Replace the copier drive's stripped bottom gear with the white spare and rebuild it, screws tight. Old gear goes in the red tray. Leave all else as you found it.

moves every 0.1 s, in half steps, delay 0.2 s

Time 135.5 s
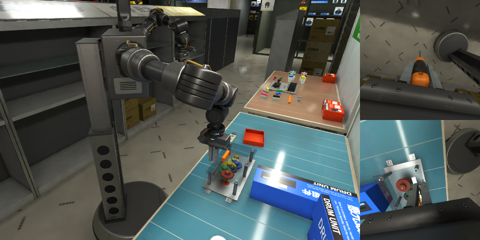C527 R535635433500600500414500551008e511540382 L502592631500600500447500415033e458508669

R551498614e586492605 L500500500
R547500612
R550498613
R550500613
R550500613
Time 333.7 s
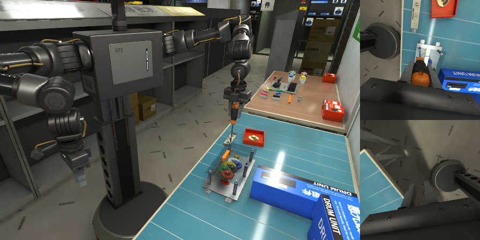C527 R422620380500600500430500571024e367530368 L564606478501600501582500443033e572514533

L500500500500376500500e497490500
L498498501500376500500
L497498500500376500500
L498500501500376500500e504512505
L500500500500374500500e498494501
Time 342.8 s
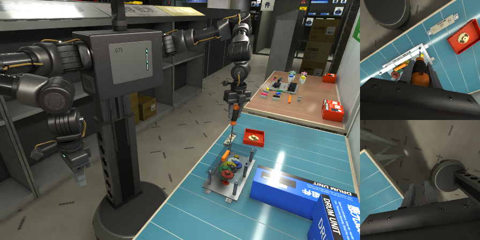C527 R422620380500600500430500571024e367530368 L564608478500600501598500519033e571512532

L500504500500628500500
L500504500501628502500
L500504500500628500500
L500504500500620500500
L501504502500582500500
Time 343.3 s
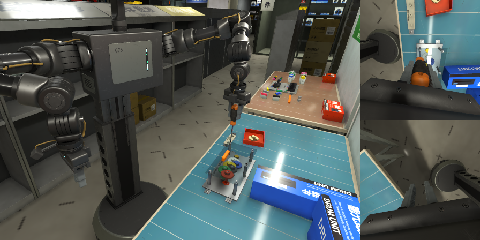C527 R422620380500600500430500571024e367530368 L564608478501600501566500425033e570511531

L501504502500536500500
hold
hold
L500498500501502502500
L500494500501494502500
L500492500500456500500
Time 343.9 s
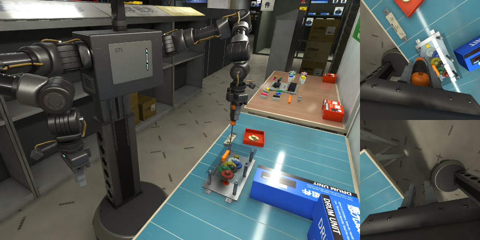C527 R422620380500600500430500571024e367530368 L564608478501600500526500403033e570509531

L498494501500412500500
L500498503500382500500
L501500502500376500500
L501500502500376500500
L500500500500376500500
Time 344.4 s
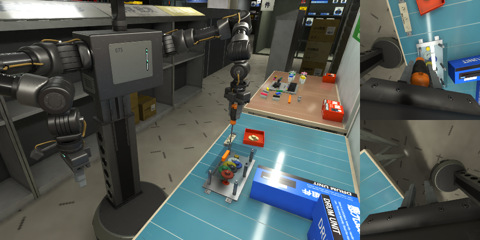C527 R422620380500600500430500571024e367530368 L563607478500600501559500419033e571511532

L500498500500374500500e503512500
L498500501500376500500
L500498500500374500500
L498500501500376500500
L500500500500374500500e500500500
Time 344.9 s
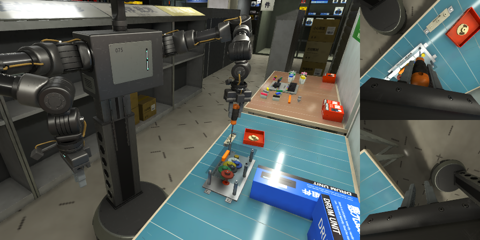C527 R422620380500600500430500571024e367530368 L564607478499600501598500521033e572515533

L498500501500374500500e496488498
L498498501501376502500
L498498501501376502500
L500500500500374500500e504512505
L500500500500376500500e498494501
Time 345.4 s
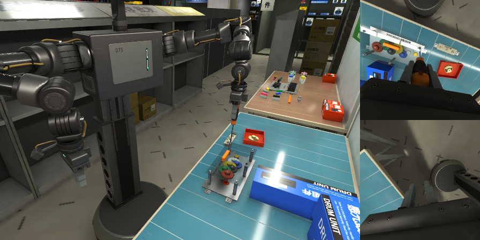C527 R422620380500600500430500571024e367530368 L563607478499600500531500595033e572515534

L500500500500374500500e497490500
L499498498500376500500
L497500500500374500500
L498500501500374500500e500498500
L500500500500374500500e496488495
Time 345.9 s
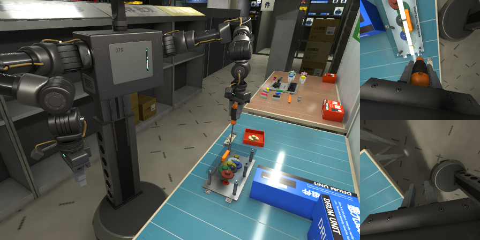C527 R422620380500600500430500571024e367530368 L563607478499600499433500574033e573516535

L500500500501380502500
L500504500501404502500
L500508500500442500500
L500508500500514500500e500498500
L498506501500578500500e497488500
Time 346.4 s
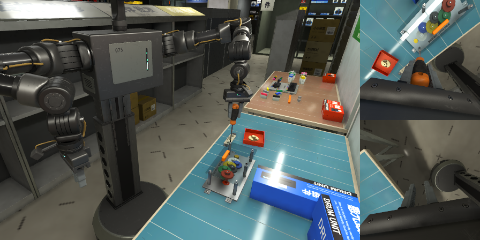C527 R422620380500600500430500571024e367530368 L563607478500600499401500485033e573517535

L500504503500618500500
L498504501500626500500
L501504502501626502500
L501504502501628502500
L501504502501628502500
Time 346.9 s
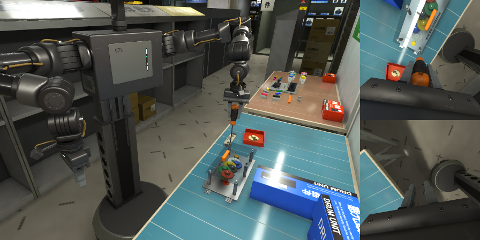C527 R422620380500600500430500571024e367530368 L563608478500600498408501539033e572515535

L498504501500626500500
L498504501500626500500e495486494
L500504503500628500500
L501504502500630500500
L501504502500628500500
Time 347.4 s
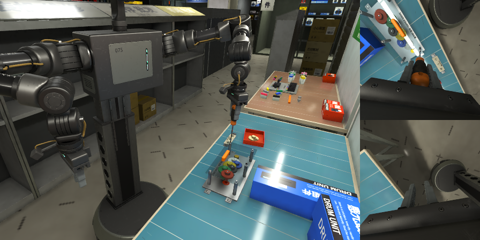C527 R422620380500600500430500571024e367530368 L563608478499600499486501599033e572513534

L501504502500626500500e498504491
L500504500500626500500
L500504500500628500500
L500504500500628500500
L500504500500626500500e502506499
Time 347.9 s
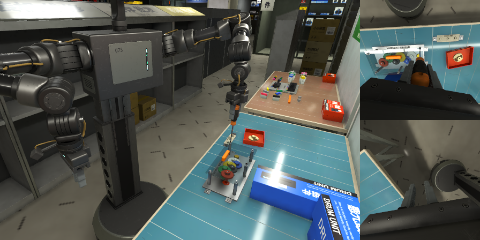C527 R422620380500600500430500571024e367530368 L564608478499600500579500561033e571512533

L500504500500628500500
L501504502501626502500
L501504502501626502500
L500504500500626500500
L498504501500620500500e504510502
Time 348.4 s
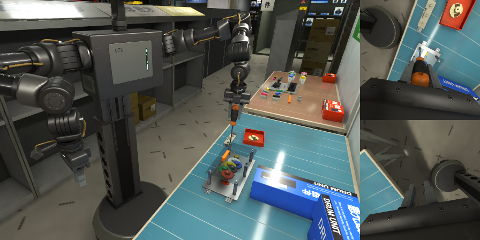C527 R422620380500600500430500571024e367530368 L564608478500600501596500471033e571511532

L500504500500582500500
hold
L501504502
hold
hold
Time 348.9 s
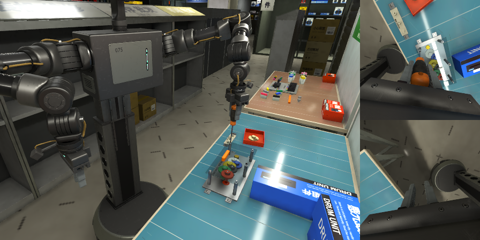C527 R422620380500600500430500571024e367530368 L564608478501600501540500408033e571512532

L500498500
L501494502501494502500
L501492502500456500500
L501494502500412500500
L498498501500382500500
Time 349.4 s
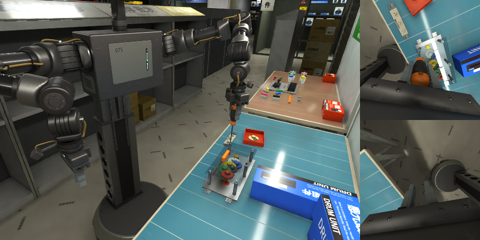C527 R422620380500600500430500571024e367530368 L564608478501600501541500409033e571511532

L500498500500376500500
L500500500500376500500
L500500500500374500500
L498500501500374500500e502510503
L498500501500374500500e497492500
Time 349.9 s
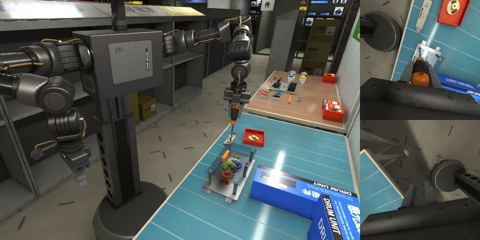C527 R422620380500600500430500571024e367530368 L564607478500600501596500473033e572515533

L498498501500374500500
L498498501500376500500e500502500
L500500500500376500500
L500500500500374500500e501504502
L500500500500374500500e498492501
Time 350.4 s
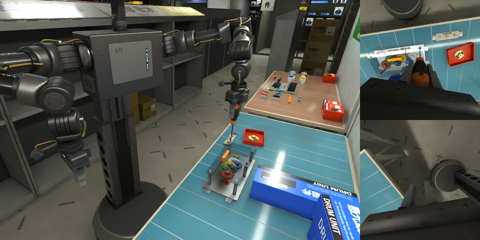C527 R422620380500600500430500571024e367530368 L563607478499600500571501570033e573516534

L498498501500374500500
L498498501501376502500e500502500
L498500501501374502500
L500500500500374500500e499498498
L500500500500374500500e497492500
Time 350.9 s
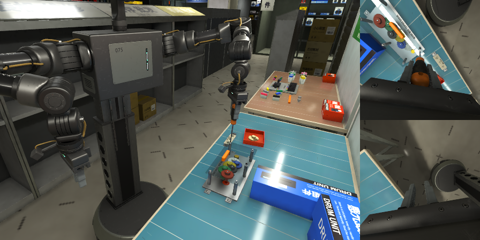C527 R422620380500600500430500571024e367530368 L563607478499600499475500597033e573516535

L499498498500376500500
L500498500500376500500
L500500500500374500500e502506499
L500502500500380500500e498490497
L500506500500404500500
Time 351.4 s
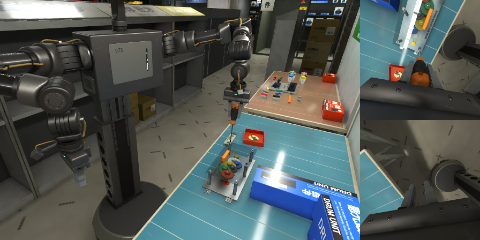C527 R422620380500600500430500571024e367530368 L563607478500600499404500527033e573517535

L499508498500444500500
L500508500500514500500e500498500
L498504501500578500500e497488500
L500504503500616500500
L501504502501626502500
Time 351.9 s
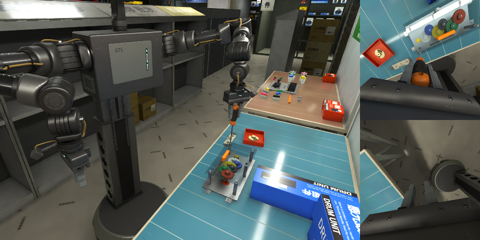C527 R422620380500600500430500571024e367530368 L563608478501600499407501463033e573516534

L501504502501628502500
L501504502501628502500
L498504501500628500500
L500504503500628500500
L500504503500628500500e494486492
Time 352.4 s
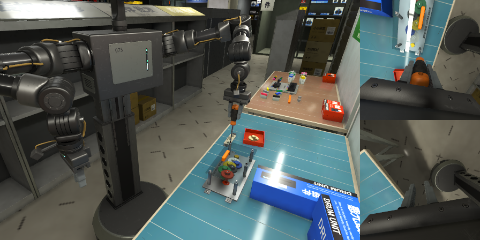C527 R422620380500600500430500571024e367530368 L563608478499600499421500562033e572514534

L501504502500626500500
L500504500500626500500e497496492
L500504500500628500500
L501504502500628500500
L501504502500628500500
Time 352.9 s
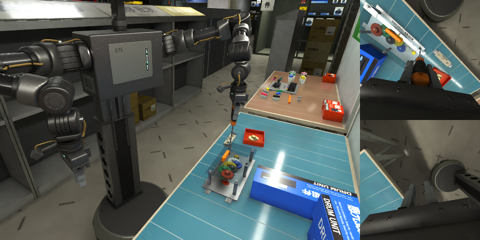C527 R422620380500600500430500571024e367530368 L564608478499600499503501600033e571512533

L500504500500628500500e502510496
L500504500500628500500
L501504502500626500500
L501504502500628500500
L500504500500628500500e503508500
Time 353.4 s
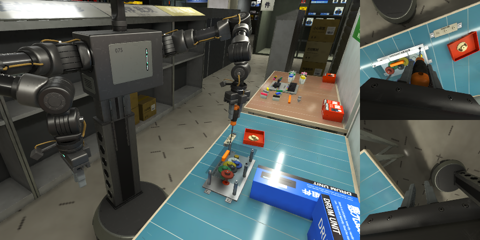C527 R422620380500600500430500571024e367530368 L564608478499600501593500538033e571512532

L500504500500630500500
L500504500500628500500
L501504502500618500500
L500504500500580500500
hold
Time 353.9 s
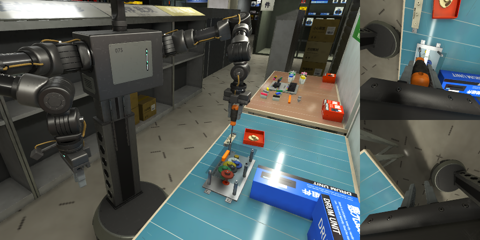C527 R422620380500600500430500571024e367530368 L564608478501600501578500438033e571512532

L500504500501510502500
hold
hold
hold
L500498503
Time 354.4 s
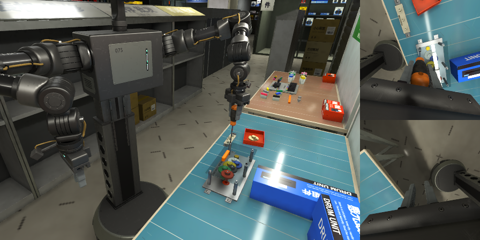C527 R422620380500600500430500571024e367530368 L564608478501600501552500415033e570511531

L501494502500494500500
L501492502500454500500e500496503
L500494500500410500500e501502502
L498496501500382500500
L498500501500378500500
L501500502500376500500
